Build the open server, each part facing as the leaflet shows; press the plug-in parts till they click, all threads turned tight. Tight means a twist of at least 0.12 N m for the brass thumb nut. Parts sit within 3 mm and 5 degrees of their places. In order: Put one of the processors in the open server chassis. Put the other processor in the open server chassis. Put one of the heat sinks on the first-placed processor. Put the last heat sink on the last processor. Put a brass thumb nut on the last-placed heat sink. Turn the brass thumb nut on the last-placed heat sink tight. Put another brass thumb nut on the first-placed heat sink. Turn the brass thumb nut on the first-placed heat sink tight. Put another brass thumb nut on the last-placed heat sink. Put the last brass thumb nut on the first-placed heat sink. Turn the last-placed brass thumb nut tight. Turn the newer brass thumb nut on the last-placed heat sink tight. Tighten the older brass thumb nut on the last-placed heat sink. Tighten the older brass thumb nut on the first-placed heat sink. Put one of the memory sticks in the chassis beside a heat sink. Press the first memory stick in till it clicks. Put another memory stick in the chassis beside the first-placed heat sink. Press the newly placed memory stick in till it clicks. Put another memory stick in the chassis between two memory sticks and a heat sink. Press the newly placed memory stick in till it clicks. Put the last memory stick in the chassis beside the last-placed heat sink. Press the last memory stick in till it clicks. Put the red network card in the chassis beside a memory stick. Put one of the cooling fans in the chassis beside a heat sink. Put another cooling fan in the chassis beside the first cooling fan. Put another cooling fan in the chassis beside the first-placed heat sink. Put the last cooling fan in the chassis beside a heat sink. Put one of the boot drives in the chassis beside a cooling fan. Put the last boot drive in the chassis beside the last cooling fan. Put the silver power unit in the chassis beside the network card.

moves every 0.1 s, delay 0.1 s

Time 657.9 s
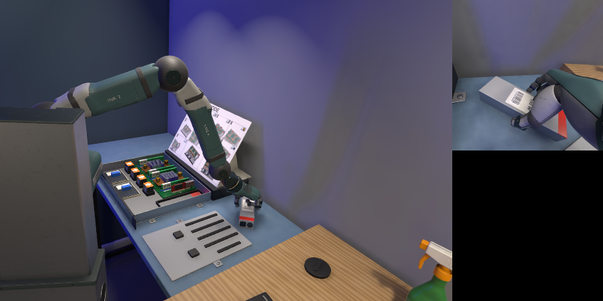C524 R537665498504593536599500488044t515507625i515587626m506543575e466540465

hold
Rt500503500i500495500
hold
Rt500503500i500496500
Rt500503500i500495500
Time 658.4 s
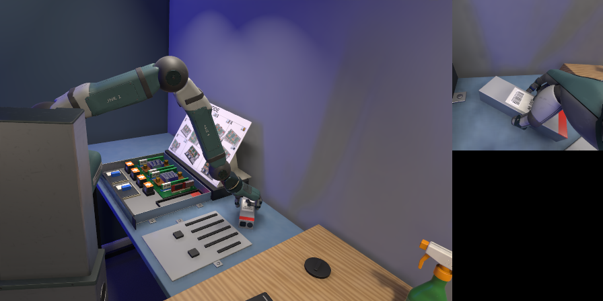C524 R537665498504593536599500488035t515511625i515579626m506543575e466540465

Rt500503500i500495500
Rt500503500i500495500
Rt500503500i499500500
R499500500t500504500i500501500
Rt500501500i500497500
Rt501505499i501490499m500500498
Rt501511499i501485498m500500497
Rt501513498i502484497m500500497
R499500500503503500500t501515498i502483497m500500497
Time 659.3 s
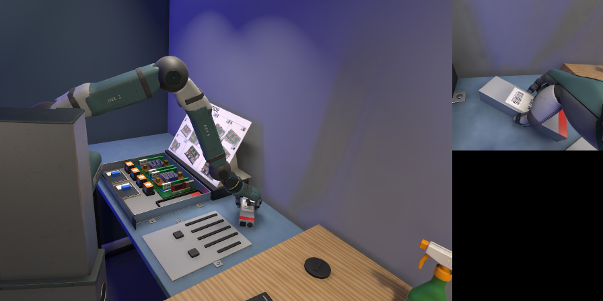C524 R537665498504593536599500488032t515514624i515578625m506544572e466540465

R499500499507507499500m500500497
R498500498511510498500m500500497
R498501497513512497500m500500497
R498501497514512497500
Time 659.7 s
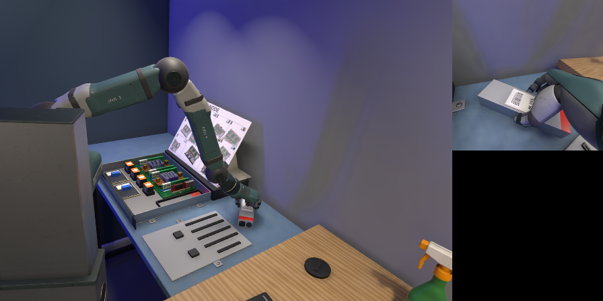C524 R537665498512587548597500475031t513514624i516578625m506544568e466542465

R498501497515512496500t504514498i500484497m500500497
R499501496515511495500
R499501496514509495500t507514499m500500497
R500501496510507496500
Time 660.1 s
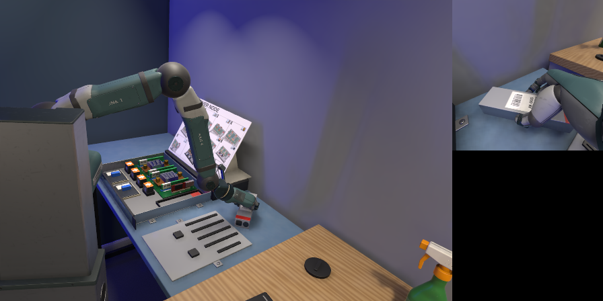C524 R536665498526574562592500461031t511514624i515578625m506544565e468545465

hold
Rt508515499m500501499
hold
hold
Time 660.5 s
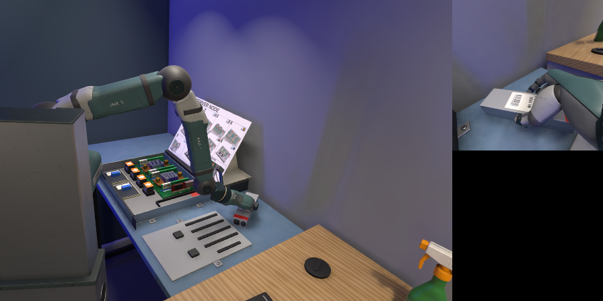C524 R536666498529571564591500459032t514513624i515577625m506544563e468547465

hold
hold
R501499497
R501500497
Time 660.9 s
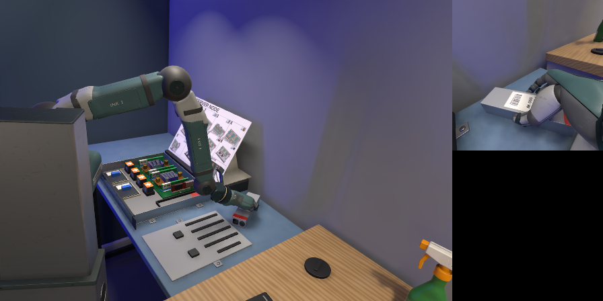C524 R537666497529571564591500458033t516513625i515577625m506545563e469547465

hold
Rt502516498i501486498
hold
hold
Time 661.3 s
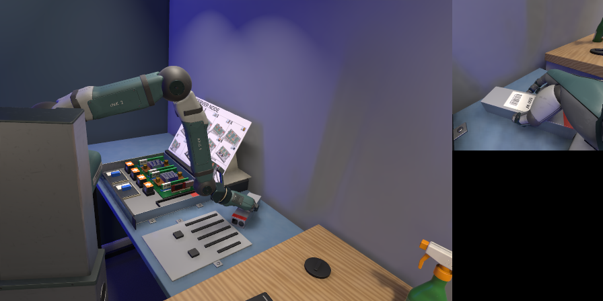C524 R537666497529572563591500458033t516513625i515576625m506545563e469547465

R501499501497498501500
R501498502492495503500
R502498502488492504500
R502498503486490505500
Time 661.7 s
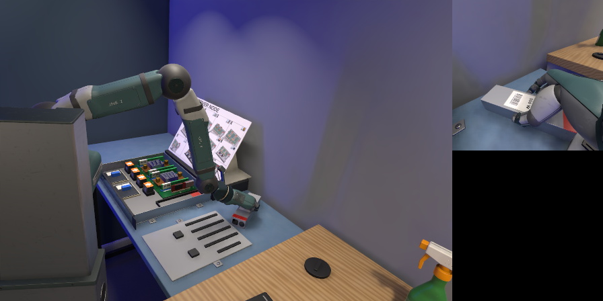C524 R537666497523579557593499464033t517512625i514576625m506545563e468544464

R502497503486489505500t499516498
R501498504486488504500
R500498504487488503500
R500498505488488503500t497517497
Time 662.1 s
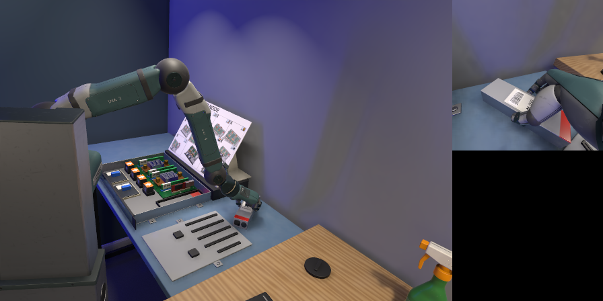C524 R538665496509590542598499480033t519513625i514576625m506545563e466541464

R500499505491491502500
R499499504t495516498i503486498
hold
hold
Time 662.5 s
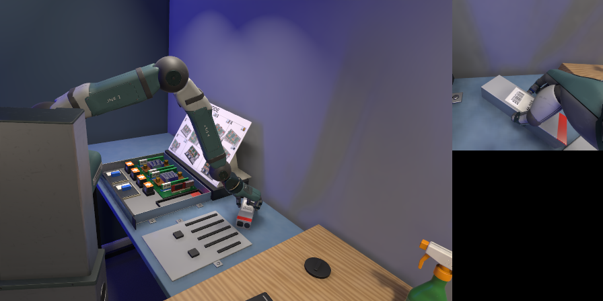C524 R538665496505593536599500487033t517513625i514576625m506545563e466540464

hold
hold
hold
R498499504
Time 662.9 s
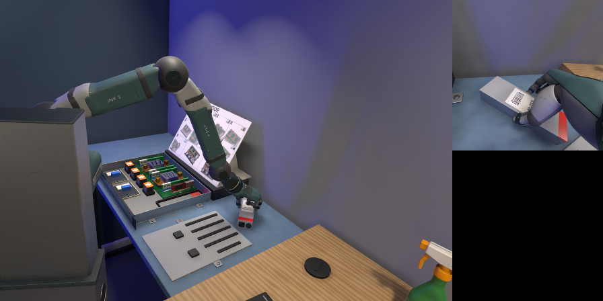C524 R537665497505593536599500487033t515513625i515576625m506545563e466540464

R498499505500499500500
R498500505
hold
hold
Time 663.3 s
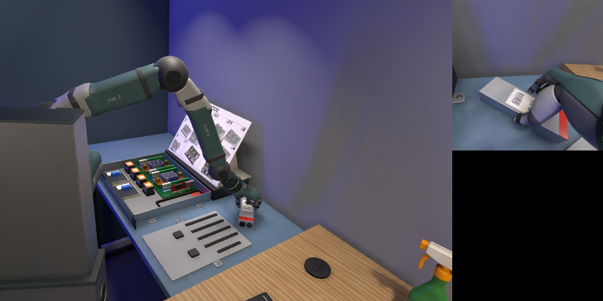C524 R537665498505593536599499488033t514513625i515576625m506545563e466540465

hold
hold
Rt500520497i502482497
R499499501t501529494i503473493
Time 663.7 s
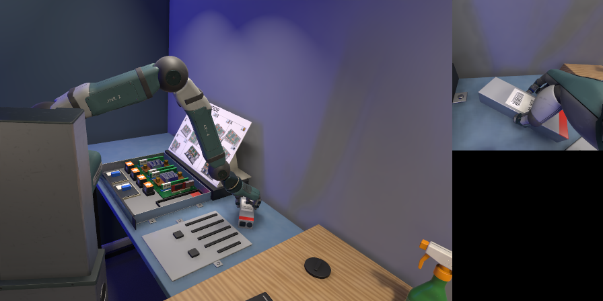C524 R537665498505593536599500488032t514513625i515576625m506545563e466540465

R499497501t502532493i504471492
R500493500t503533492i504469491
R500480500
R500465500
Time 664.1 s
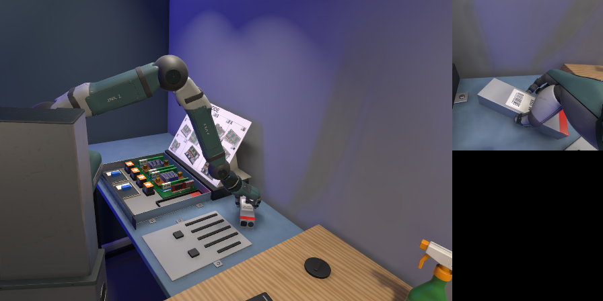C524 R537662498504593536599500488031t512514624i516576625m506545563e465538465

R499452499499499501500
R497444498497497501500
R496441498496496502500
R494443498494494502500t506532492
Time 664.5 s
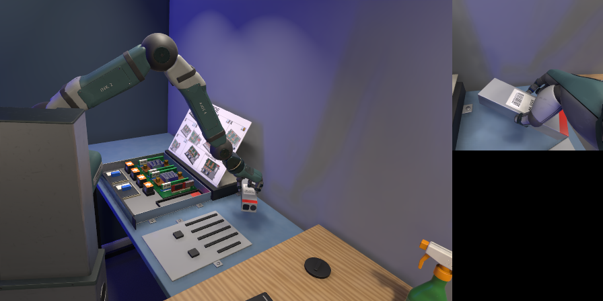C524 R536641498502594533600501492031t512514624i515576625m506545563e455522462

R490444497491491503500
R487446497489488505500
R483453495486484507500
R480462494483480508500
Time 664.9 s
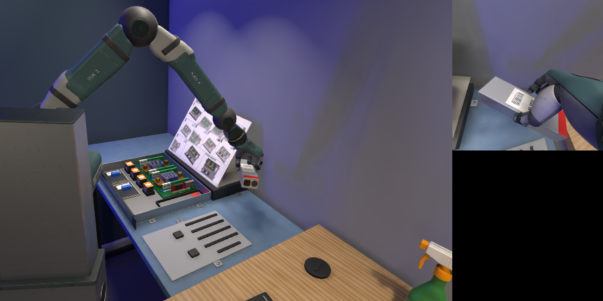C524 R528618495489598514599510512031t514514624i515576625m506545563e443509458

R479474494483477509500
R478484494484477509500
R478492493485476510500
R478497493486475510500
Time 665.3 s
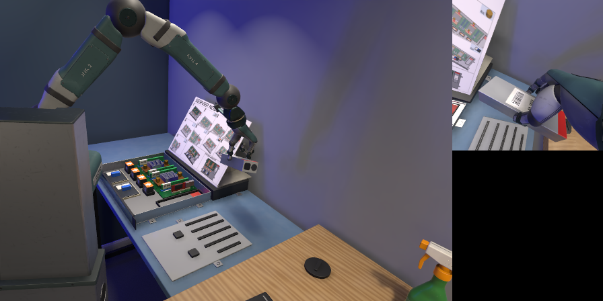C524 R520612492476596489589526537031t515514624i515577625m506545563e439506457

R478500493487475510500
R478500493488475511500
R477500493489475511500
R477499493491475511500
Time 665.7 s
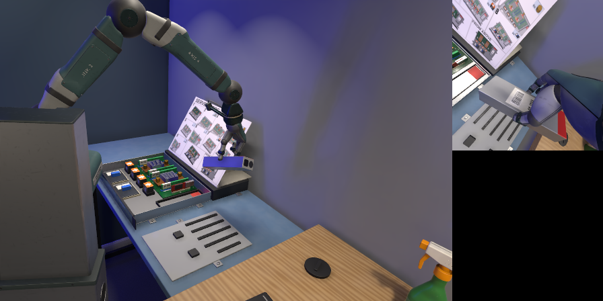C524 R510613488471588463565547560031t515515624i515577625m506545563e439506459

R477499493492475512500
R477499492493474513500
R477500492494474513500
R476500492495474513500
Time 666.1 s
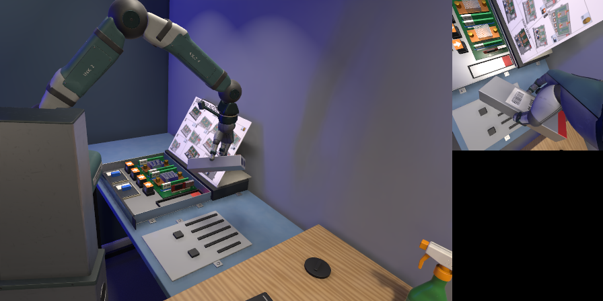C524 R500613484474578443529562573031t515515624i515577625m506545563e440507461

R476500492496474514500
R476499492497475515500
R476499492498475515500
R476499491499475515500
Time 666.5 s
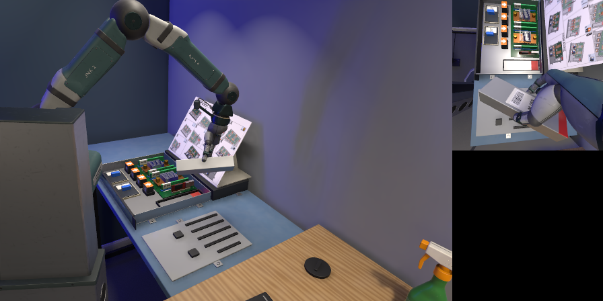C524 R490613480483571432486567573031t515515624i515577625m506545563e440508463

R476499491500476516500
R476499491500476516500
R475499491501476517500
R475498491502477517500
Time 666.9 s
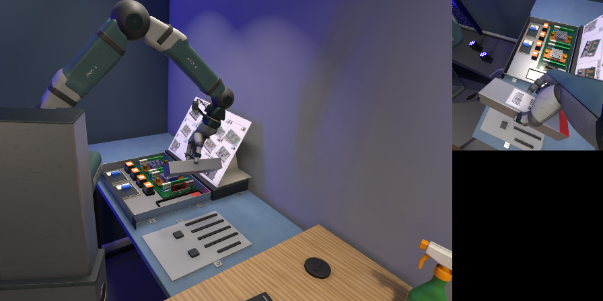C524 R480613476492570429446557562031t514515624i515577625m506545563e440508464

R476498490503478518500
R477498490504478519500
R477498490505479520500
R477497490506480520500
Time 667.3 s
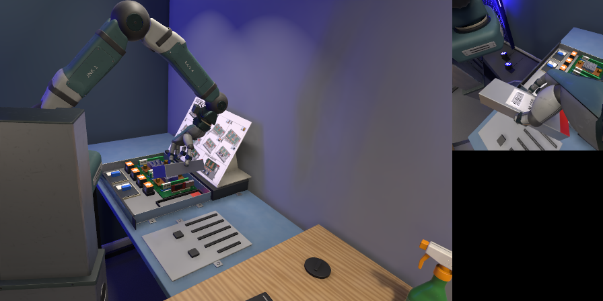C524 R470613472496573432416534541031t513515624i515577625m506545563e439509466

R477497489506481520500
R478499489507483520500
R483506492506487516500
R489511495504492511500t506531492
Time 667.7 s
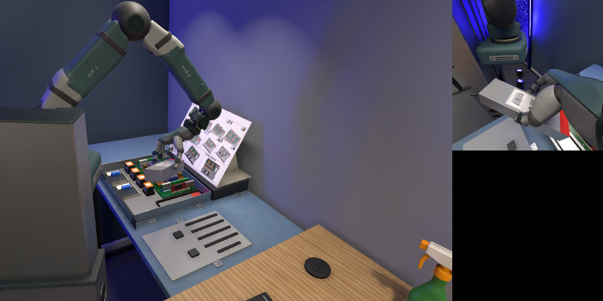C524 R461614468492578438402506520031t513515624i515577625m506545563e440510467

R494508497502496506500
hold
hold
hold
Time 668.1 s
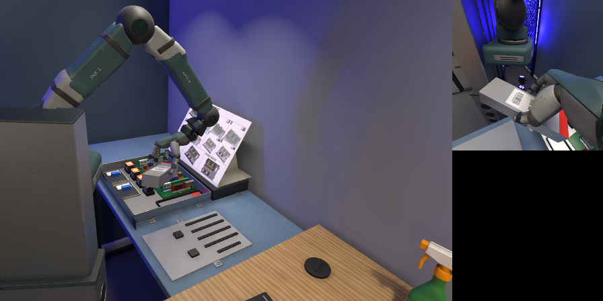C524 R459617468490579440401500517031t515515624i515577625m506545563e442511468

hold
hold
hold
hold
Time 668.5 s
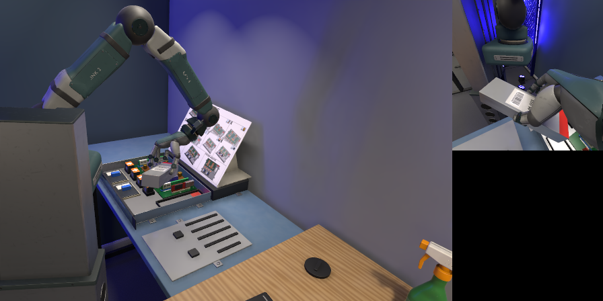C524 R459617468490579440401500517031t515515624i515577625m506545563e442511468

hold
hold
R500499499
hold
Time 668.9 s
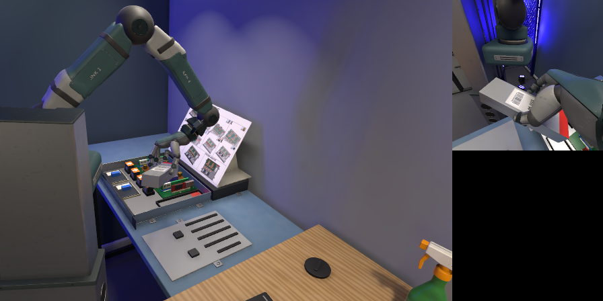C524 R459617467490579440401500517031t515515624i515577625m506545563e442511468

hold
hold
Rt503527494i503472493
Rt503524495i503475494
Rt503522496i503477495
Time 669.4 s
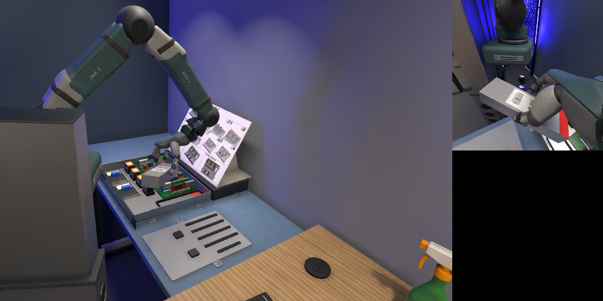C524 R459617467490579440401500517031t515514624i514577625m506545563e442511468

Rt502520497i503479496
Rt502519497i502480496
Ri502481496
Rt503519497i503482497
